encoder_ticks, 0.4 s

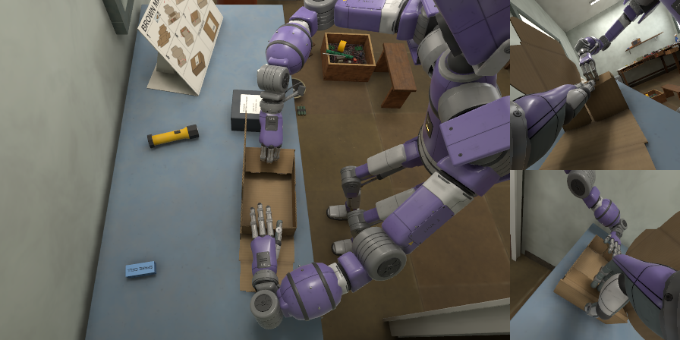R joints 102 33 -88 97 94 -51 -29, 477 17 79, 1 1 -100, 6 100 1, 32, tips 15 25 124, 21 70 125, 4 72 125, -13 71 121. L joints 66 33 -10 38 97 -105 -96, 493 271 5, -12 -53 -84, -14 84 -52, 29, tips 53 -105 74, 27 -143 97, 4 -153 102, -18 -145 97. Torso joints 426. Base. Camera 576 529 948, -4 -46 -89, -100 3 4
3208,2420,1048,3149,3120,1462,1719,32,15,25,124,21,70,125,4,72,125,-13,71,121,2803,2418,1929,2480,3153,854,960,29,53,-105,74,27,-143,97,4,-153,102,-18,-145,97,426,0,0,2048

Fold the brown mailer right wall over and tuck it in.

3230,2453,1068,3174,3145,1425,1716,30,15,25,125,21,69,125,4,70,125,-13,71,121,2809,2415,1923,2464,3145,855,960,29,52,-104,74,27,-143,97,4,-153,102,-19,-141,102,426,0,0,2048
